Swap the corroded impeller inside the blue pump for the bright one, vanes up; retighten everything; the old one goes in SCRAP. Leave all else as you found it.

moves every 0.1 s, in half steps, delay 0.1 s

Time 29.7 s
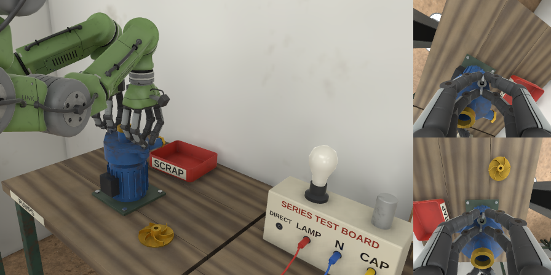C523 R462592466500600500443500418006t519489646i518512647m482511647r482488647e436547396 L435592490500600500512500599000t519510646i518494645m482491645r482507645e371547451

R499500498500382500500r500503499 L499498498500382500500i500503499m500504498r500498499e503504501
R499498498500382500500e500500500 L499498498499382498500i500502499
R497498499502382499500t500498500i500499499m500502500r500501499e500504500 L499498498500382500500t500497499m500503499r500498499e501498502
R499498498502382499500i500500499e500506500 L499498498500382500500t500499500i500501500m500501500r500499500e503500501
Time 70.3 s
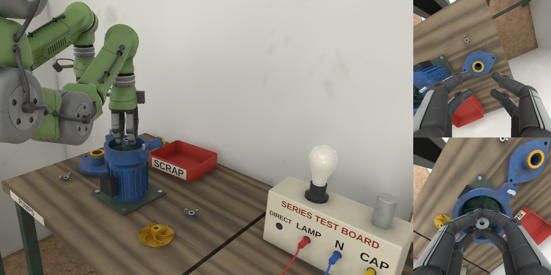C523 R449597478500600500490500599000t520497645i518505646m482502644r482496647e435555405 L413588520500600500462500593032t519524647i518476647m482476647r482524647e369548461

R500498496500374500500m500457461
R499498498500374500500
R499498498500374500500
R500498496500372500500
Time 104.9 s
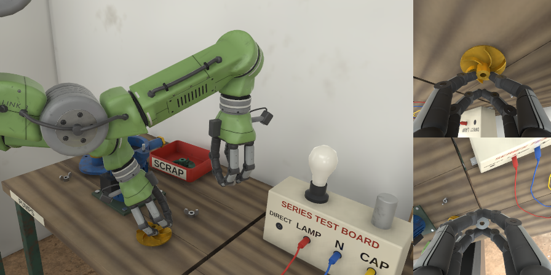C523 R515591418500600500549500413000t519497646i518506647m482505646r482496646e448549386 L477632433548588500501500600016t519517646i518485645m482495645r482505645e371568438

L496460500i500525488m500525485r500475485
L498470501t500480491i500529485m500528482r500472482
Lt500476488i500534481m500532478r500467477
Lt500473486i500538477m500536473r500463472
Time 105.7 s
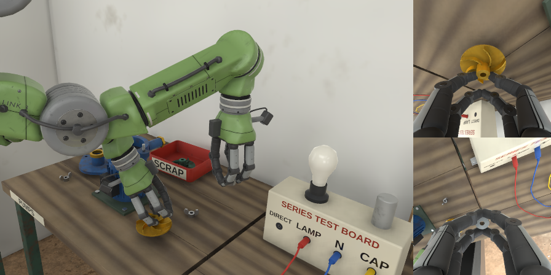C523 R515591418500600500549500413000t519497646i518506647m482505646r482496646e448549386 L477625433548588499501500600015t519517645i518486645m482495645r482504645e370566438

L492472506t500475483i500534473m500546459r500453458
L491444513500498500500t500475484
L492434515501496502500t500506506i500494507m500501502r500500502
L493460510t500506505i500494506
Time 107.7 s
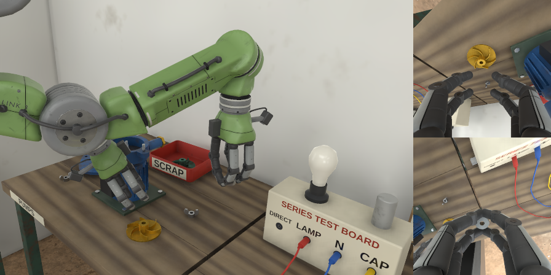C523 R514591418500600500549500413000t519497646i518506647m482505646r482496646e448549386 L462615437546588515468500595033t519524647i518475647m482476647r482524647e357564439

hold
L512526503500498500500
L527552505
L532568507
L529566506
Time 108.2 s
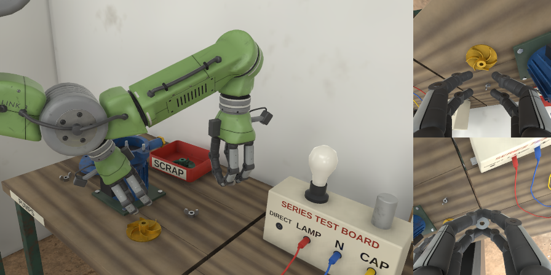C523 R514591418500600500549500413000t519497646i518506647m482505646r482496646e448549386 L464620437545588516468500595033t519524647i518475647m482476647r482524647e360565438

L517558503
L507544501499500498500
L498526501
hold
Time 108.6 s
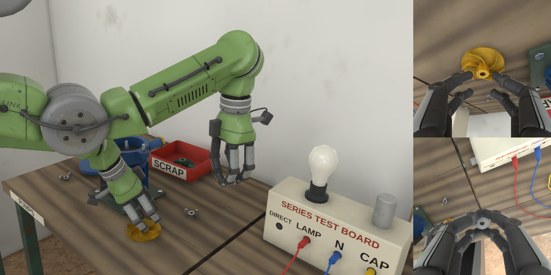C523 R515591418500600500549500413000t519497646i518506647m482505646r482496646e448549386 L469632438545588516467500595033t519524647i518475647m482476647r482524647e364567438

hold
Lt500497500i500504500m500503500r500496500
Lt500495500i500506500m500505500r500494500
Lt500495500m500505500
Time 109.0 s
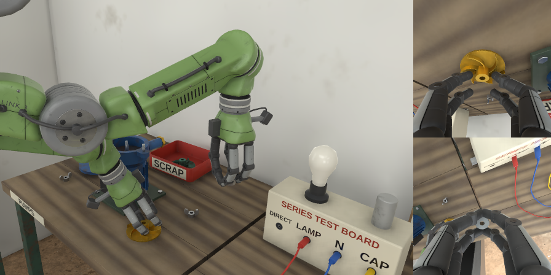C523 R514591418500600500549500413000t519497646i518506647m482505646r482496646e448549386 L469633438545588516468500595032t519524647i518476647m482476647r482524647e364568438

Lt500495500i500506500m500505500r500494500
L497498499t500495500i500501500m500505500r500494500
Lt500499500m500505500r500494500
Lm500505500r500494499
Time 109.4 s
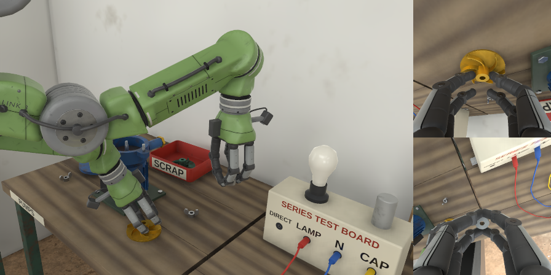C523 R515591418500600500549500413000t519497646i518506647m482505646r482496646e448549386 L469633438545588516468500595023t519519647i518480647m482481647r482517647e364568438

Li500501499m500505500r500494499
Lm500505500r500494500
Lm500505500
Lm500505500r500495500
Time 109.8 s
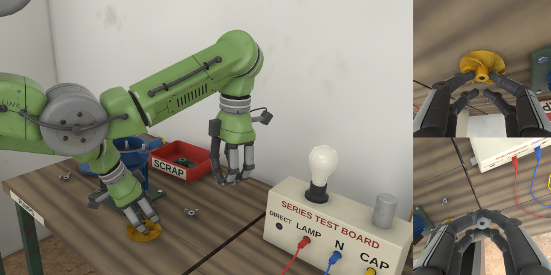C523 R515591418500600500549500413000t519497646i518506647m482505646r482496646e448549386 L469633438545588516468500595023t519519647i518480647m482488647r482509646e364568438

Lm500505500
Lm500505500
Lt500485494i500521492m500520490r500480489
Lt500471485i500540478m500536473r500463473
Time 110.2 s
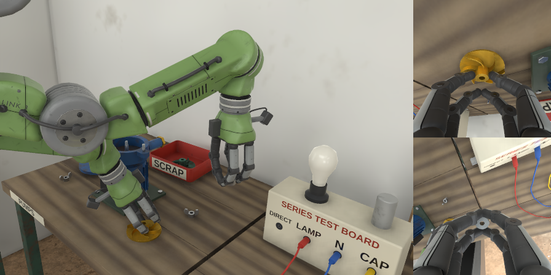C523 R515591418500600500549500413000t519497646i518506647m482505646r482496646e448549386 L469633438545588516468500595023t519519647i518480647m482492647r482506647e364568438

Lt500462476i500550462m500546457r500453456
Li500549464m500544459r500454458
Li500549464m500544460
Lt499464477
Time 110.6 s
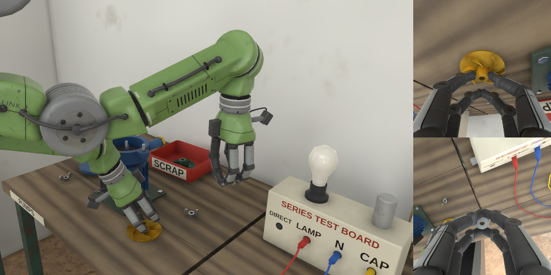C523 R515591418500600500549500413000t519497646i518506647m482505646r482496646e448549386 L469633438546588515468500595017t519516646i518483646m482495645r482504645e364568438

hold
hold
L497486499
L497472499
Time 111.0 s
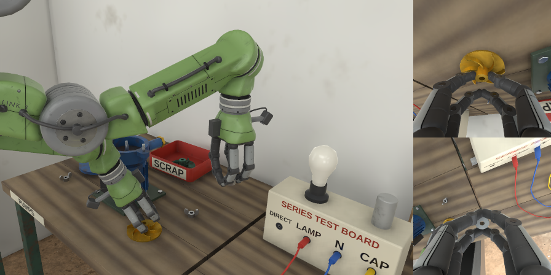C523 R515591418500600500549500413000t519497646i518506647m482505646r482496646e448549386 L469633438546588515468500595016t519515646i518483646m482495645r482504645e364568438

L500460500
L497460499
L497470499
hold
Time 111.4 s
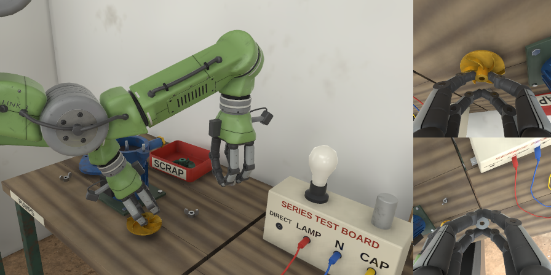C523 R515591418500600500549500413000t519497646i518506647m482505646r482496646e448549386 L469627438546588516467500595016t518515645i518483646m482495645r482504645e364567438

hold
hold
L497470503
L494440507
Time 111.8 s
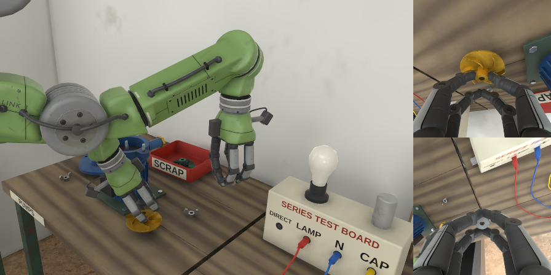C523 R515591418500600500549500413000t519497646i518506647m482505646r482496646e448549386 L469626438546588516468500595016t518515645i518483646m482495645r482504645e364566438

L493410510
L492400510
L492390512
L493390514
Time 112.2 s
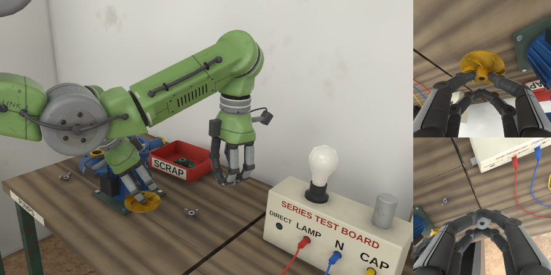C523 R515591418500600500549500413000t519497646i518506647m482505646r482496646e448549386 L468613440546588515468500595016t518515645i518483646m482495645r482504645e363563438

L491390519500498500500
L487396528
L476420553500496500500
L466450580
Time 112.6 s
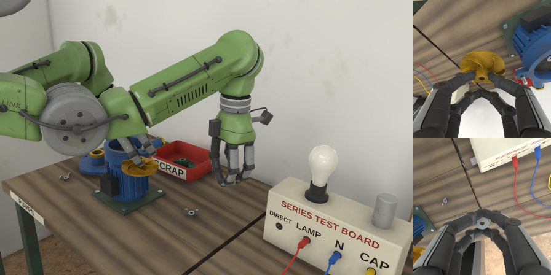C523 R515591418500600500549500413000t519497646i518506647m482505646r482496646e448549386 L466589444546587516467500594016t518515645i518483646m482495645r482504645e364558439

L458476595500496500500
L456492600500496500500
L458502599500494500500
L461508596
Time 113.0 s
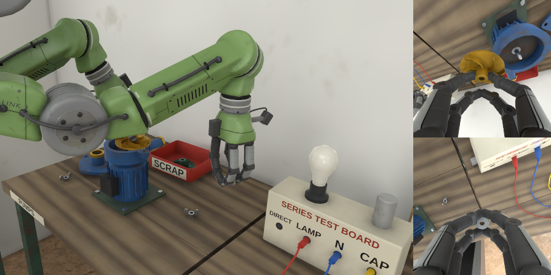C523 R515591418500600500549500413000t519497646i518506647m482505646r482496646e448549386 L459583462546587516465501594016t518515645i518483646m482495645r482504645e360556440

L466510578501496502500
L473510556501496502500
L485504529
hold
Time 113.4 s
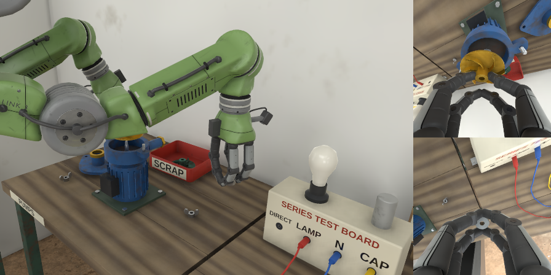C523 R515591418500600500549500413000t519497646i518506647m482505646r482496646e448549386 L452585478545588517462501593016t518515645i518483646m482495645r482504645e357557441

L497496499
hold
hold
L497508499
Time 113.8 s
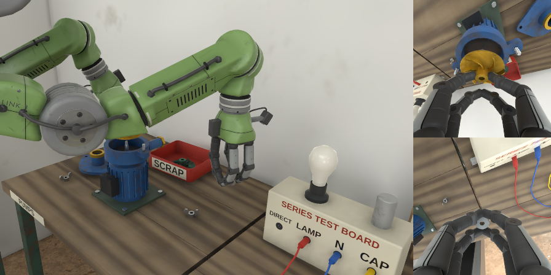C523 R514591418500600500549500413000t519497646i518506647m482505646r482496646e447549386 L452585480545588518462501592016t518515645i518483646m482495645r482504645e357557441

L497518499499500498500
L497522499
L497520499
L497520499
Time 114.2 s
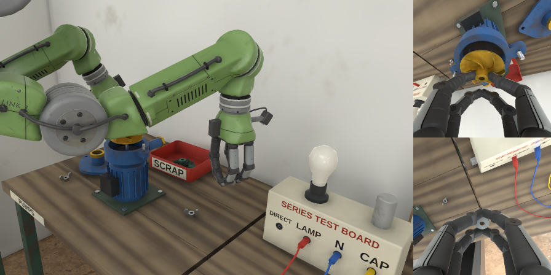C523 R515591418500600500549500413000t519497646i518506647m482505646r482496646e448549386 L452588480545588517462501592016t518515645i518483646m482495645r482504645e356558441

L497522499
L497526499
L497528499
L497532497
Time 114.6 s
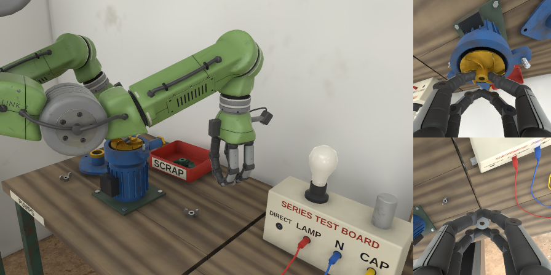C523 R515591418500600500549500413000t519497646i518506647m482505646r482496646e448549386 L452594480545588517462501592016t518515645i518483646m482495645r482504645e355560440

L497528499t500465478i499549463
L497518499
hold
hold
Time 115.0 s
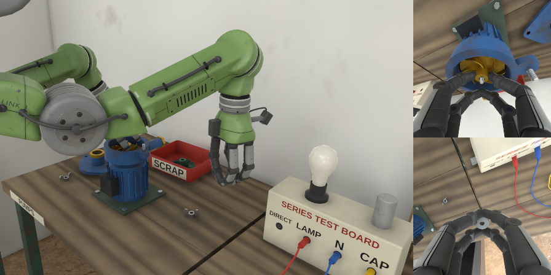C523 R514591418500600500549500413000t519497646i518506647m482505646r482496646e448549386 L452599480545587517462502592016t519515645i518483646m482495645r482504645e354561440

L497502499t500472485i499540475m500537472r500462471
Lt500490496i500516494m500514493r500485493
Lt500501500i500500501m500500501r500500501
Lt500501500i500499500m500499500r500501500
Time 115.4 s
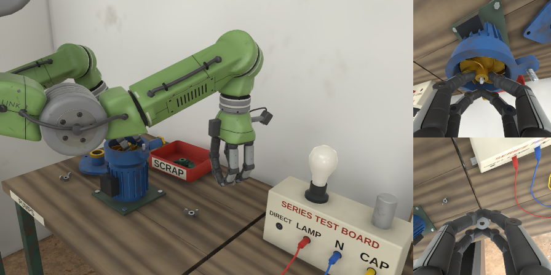C523 R514591418500600500549500413000t519497646i518506647m482505646r482496646e448549386 L452599480545587517462502592017t519516646i518483646m482495646r482504646e354561440

Lt500501500i500499500m500499499r500501499
Lt500502500i500499500m500499499r500501499
Lt500506500i500495500m500494500r500506500
Lt500511500i500490499m500485500r500516500
Lt500511501i500489500m500485501r500516501
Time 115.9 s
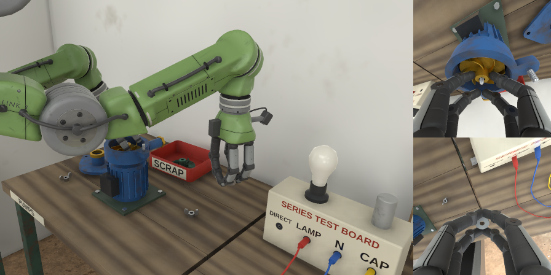C523 R515591418500600500549500413000t519497646i518506647m482505646r482496646e448549386 L452599480545588517462501592027t519522646i518479646m482489646r482509646e354561440

Lt500506500i500490500
Lt500503500i500493500r500506500
Lt500496501i500502501
hold
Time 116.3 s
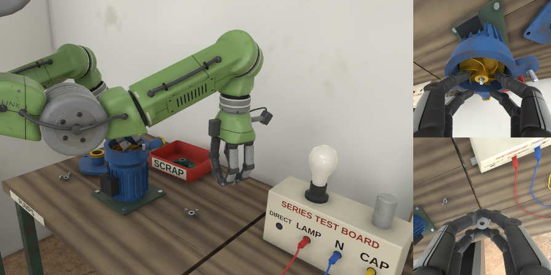C523 R514591418500600500549500413000t519497646i518506647m482505646r482496646e448549386 L452599480545588517462501592043t519529646i518470646m482477647r482523647e354561440

Lt500496500
Lt500498499i500502499m500502499r500498499
Lt500499500i500503500m500499500r500500501
R495498503500498500500 Lr500501500
R476496520500490500500
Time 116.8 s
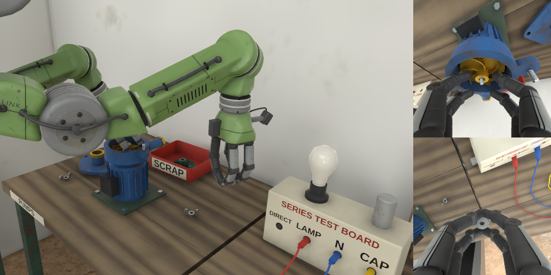C523 R515591418500600500549500413000t519497646i518506647m482505646r482496646e448549386 L452599480545588517462501592035t519525646i518474646m482477646r482523646e354561440

R454494539500478500500
R431492561500466500500
R416492575500458500500 L497498499
R406492583500454500500
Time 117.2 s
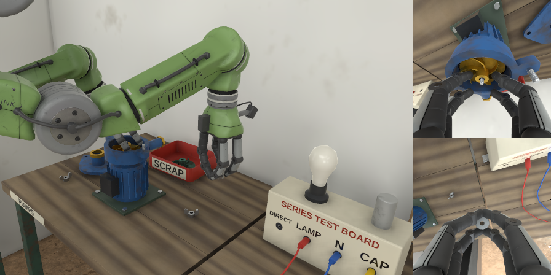C523 R507590425500600500561500421000t519497646i518506647m482505646r482496646e444548386 L452599480545588517462501592033t519524647i518475647m482476647r482525646e354561440

R405492584500454500500t500528481i500458467m500460469r500540469 L497494499
R407490585501454502500t500531477i500455461m500457463r500543463 L498468501
R407490585501454502500t500534474i500452456m500454458r500546458 L494442505499498503500t500502500i500498500m500498500r500502501
R407490585503454501500 L470432531494488511500t500507500i500494500m500493500r500506501
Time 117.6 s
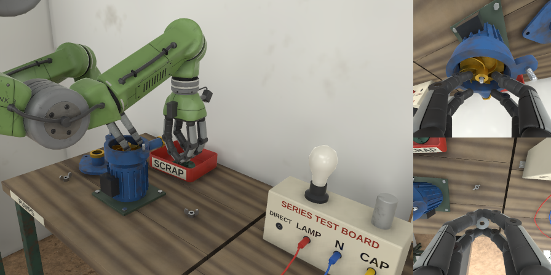C523 R490589440501600499581499441000t519497646i518506647m482505646r482496646e438547387 L451599480545588517462501592033t519524647i518476647m482476647r482525646e354561440

R407492585503454501500t499534474 L443440562490478522500i500494500m500494500r500506500
R407494585501454502500 L425458586485472529500
R407498585501454502500 L417480596484468532500
R408508582501454502500 L415502597482468533500
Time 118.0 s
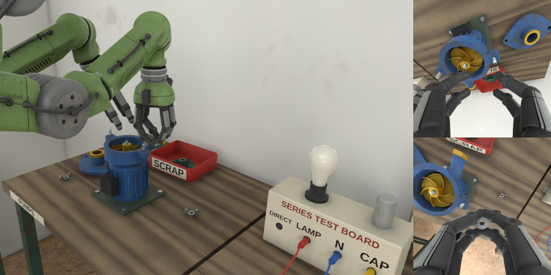C523 R469587460501600500597499474000t519497645i518506647m482505646r482496645e437545393 L442586490532593516450502587045t519531647i518470647m482470647r482530647e360554443

R415516577503456501500 L418522593481468531500
R430520563503464501500 L432558576483474525500
R450518545503476501500e494498529 L446590556487480519500e515522533
R473510522501488502500 L459610541489484514500
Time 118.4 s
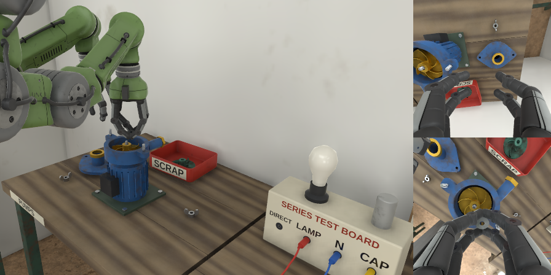C523 R452590475501600500600499504000t519497645i518506647m482505646r482496645e435546402 L425591509510599507433501574046t519531647i518469647m482469647r482531646e366548452

L467610533492486510500
R499496498t499532476i500454460m500456462r500544462 L476594524494490507500
R501498497t499527482i500460469m500462471r500539471 L482570517498494505500
Rt499525484i500462472m500464474r500536474 L491538509
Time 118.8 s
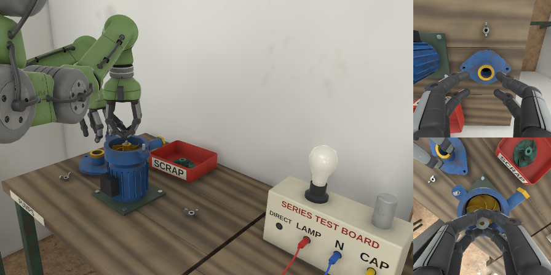C523 R448592478500600500600500509000t519497645i518506647m482505646r482496645e434545404 L418612516501600500426501567046t519531647i518469647m482469647r482531646e367555457

hold
hold
hold
hold
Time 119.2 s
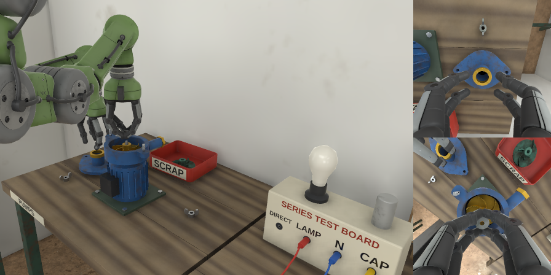C523 R448592478500600500600500509000t519497646i518506647m482505646r482496646e434545404 L416617517500600500425500567046t519531647i518469647m482469647r482531646e368557457

hold
hold
L501500497
R501500497
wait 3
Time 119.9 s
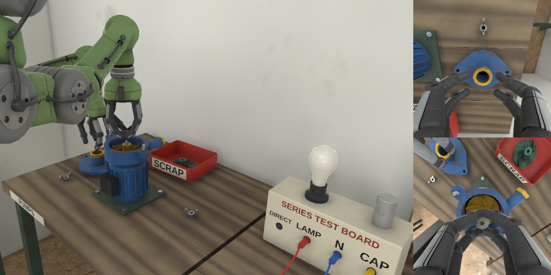C523 R449592478500600500600500509000t519497646i518506647m482505646r482496646e434545404 L417617517500600500425500567046t519531647i518469647m482469647r482531646e368557457

R499504498500488500500
R502510499502480499500
R502516499502482499500
R502516499500490500500
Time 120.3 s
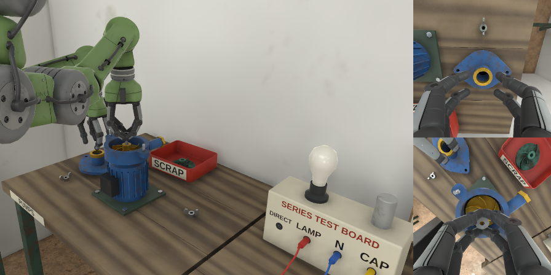C523 R449593478500600500598500517000t519497646i518506647m482505646r482496646e434545404 L417617517500600500425500567046t519531647i518469647m482469647r482531646e368557457

R499516498
R499512498
R499508498
hold
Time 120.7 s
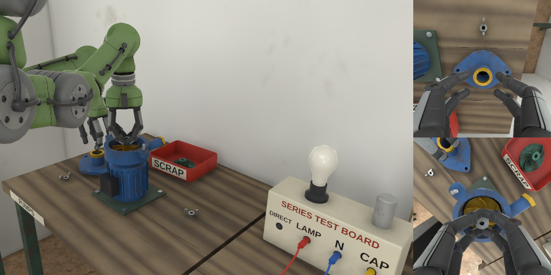C523 R449596478500600500598500520000t519497646i518506647m482505646r482496646e434547404 L417617517500600500425500567046t519531647i518469647m482469647r482531646e368557457

Rt500528481i500458467m500460469r500540469
Rt500531477i500455461m500457463r500543463
Rt499534474i500452456m500454458r500546458
hold
R499500498500508500500
R499500498500548500500
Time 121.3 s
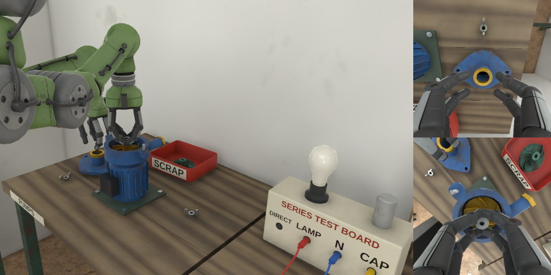C523 R449597478500600500598500520000t519497645i518506647m482504646r482496645e434547404 L417617517500600500425500567046t519531647i518469647m482469647r482531646e368557457

R499498498500594500500
R499498498502620499500
R499498498502626499500
R499498498500626500500
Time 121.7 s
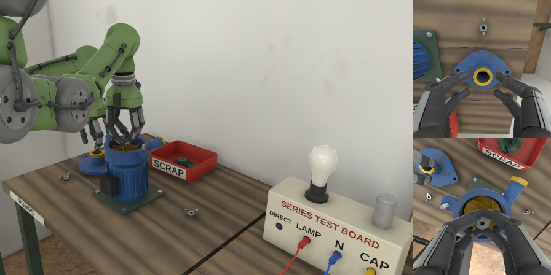C523 R449596478500600500594500467000t519497645i518506647m482505646r482496645e435550404 L417617517500600500425500567046t519531647i518469647m482469647r482531646e368557457

R499500498501626502500
R499500498500626500500
R501500497500626500500
R499498498500626500500
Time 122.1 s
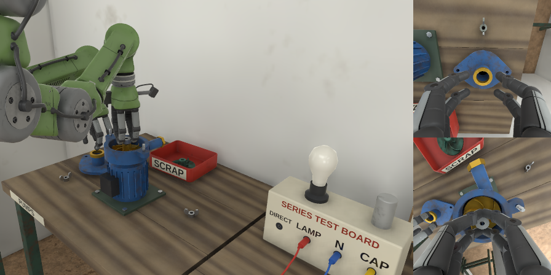C523 R449597478500600500534500406000t519497645i518506647m482505646r482496645e435554405 L417617517500600500425500567046t519531647i518469647m482469647r482531646e368557457

R499498498500624500500e502510504
R499500498500624500500e500500500
R499500498500626500500
R499500498500626500500e502504504
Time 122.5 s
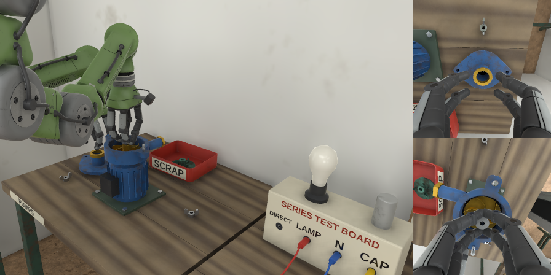C523 R449597478500600500449500414000t519497645i518506647m482505646r482496645e435556406 L417617517500600500425500567046t519531647i518469647m482469647r482531646e368556457

R499500498500626500500e502502504
R501498497500624500500t500532475e501500502
R501498497500626500500e501500502
R499500498502626499500e500498500
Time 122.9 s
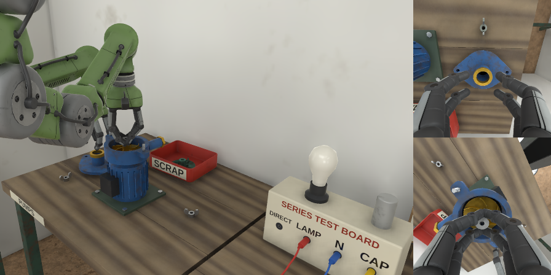C523 R449597478500600500403500474000t519498645i518505647m482505646r482496645e435557406 L417617517500600500425500567046t519531647i518469647m482469647r482531646e368556457

R499500498502626499500e501500502
R501498497501626502500e501502502
R501498497501626502500t499529477i500452455e501500502
R499500498500626500500t499529478e500500500
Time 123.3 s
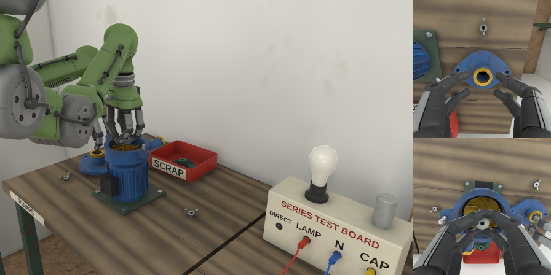C523 R449597478501600500419500558000t519501643i518506647m482505646r482496645e435557406 L417617517500600500425500567046t519531647i518469647m482469647r482531646e368556457

R499500498500626500500e501500502
R499498498500626500500i500451454e500500500
R499498498500626500500t499528479i500451455m500455459r500546459e500502500
R499500498502626499500t499519487i500461469m500464473r500536473
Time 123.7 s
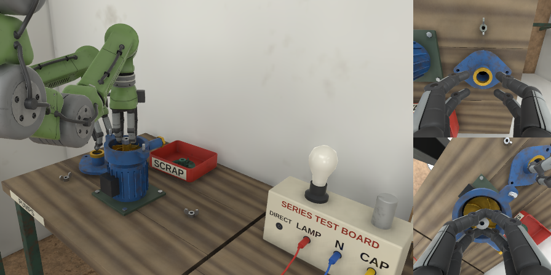C523 R449597478500600500505500600000t519501643i518507648m482505646r482496645e435557406 L417617517500600500425500567046t519531647i518469647m482469647r482531646e368556457

R499500498502610499500t499499498i500486489m500489492r500511492
R499498498500526500500t499484504i500506498m500510501r500490501
R498500496500436500500t499484504i500509499m500512501r500487501
R498498496500384500500t499487504
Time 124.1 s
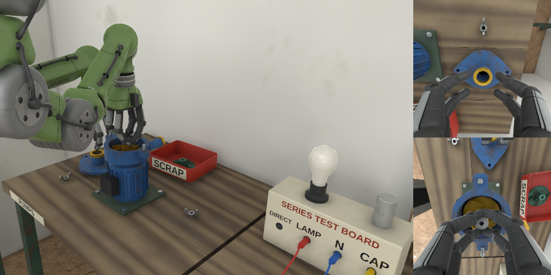C523 R449597479501600500563500578000t519496643i518508646m482507645r482494645e435559407 L417617517500600500425500567046t519531647i518469647m482469647r482531646e368556457

R498498496500374500500t500494501m500506501r500492501e498474492 Le501502502
R499498498500374500500r500497500
R499500498500374500500
R499502498500374500500
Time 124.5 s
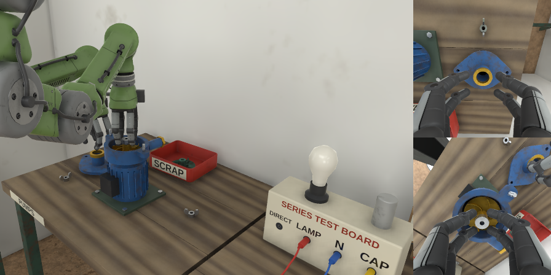C523 R449597478500600500495500600017t518483647i518516647m482517647r482483646e435555405 L417617517500600500425500567046t519531647i518469647m482469647r482531646e368557457

R499498498500374500500
R501498497500374500500
R499498498500374500500
R499498498499374498500
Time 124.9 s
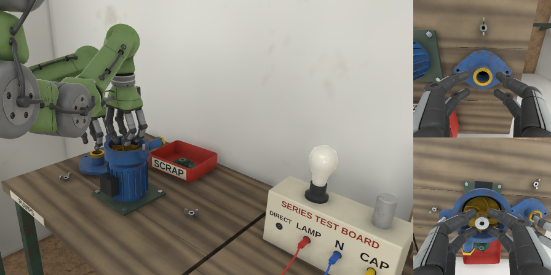C523 R449597478500600500413500549018t519483647i518517647m482517647r482483646e435551404 L417617517500600500425500567046t519531647i518469647m482469647r482531646e368557457

R499498498499374498500
R498498496500374500500
R498500496500374500500
R501500497500372500500
